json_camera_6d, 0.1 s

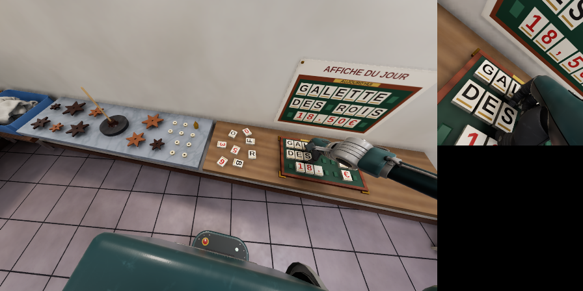R 393 47 641, 0 57 82, 21 -80 56, 26, tips 16 18 124, 15 74 126, 7 44 66, -10 41 59, -21 41 53. Base. Camera 1466, 0 -57 -82
{"arm": {"position": [0.393, 0.047, 0.641], "rotation": [-0.978, -0.169, 0.122, 0.209, -0.802, 0.560], "gripper": 0.026, "thumb": [0.016, 0.018, 0.124], "index": [0.015, 0.074, 0.126], "middle": [0.007, 0.044, 0.066], "ring": [-0.010, 0.041, 0.059], "little": [-0.021, 0.041, 0.053]}, "base": [0.000, 0.000, 0.000]}

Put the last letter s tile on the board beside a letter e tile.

{"arm": {"position": [0.393, 0.047, 0.641], "rotation": [-0.978, -0.169, 0.122, 0.208, -0.802, 0.560], "gripper": 0.031, "thumb": [0.016, 0.014, 0.124], "index": [0.015, 0.078, 0.125], "middle": [0.007, 0.044, 0.066], "ring": [-0.010, 0.042, 0.059], "little": [-0.021, 0.041, 0.053]}, "base": [0.000, 0.000, 0.000]}
